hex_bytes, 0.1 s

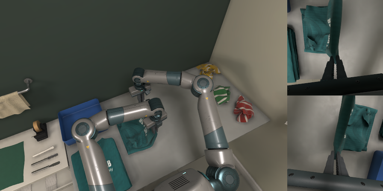R -51 952 673, 0 100 0, -91 0 -41, 8. L 32 952 462, 0 100 0, 84 0 54, 8. Base. Camera 1119, -3 79 61, 100 4 0

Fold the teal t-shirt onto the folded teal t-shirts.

800800800800800800F26800800800800800800F25800800800
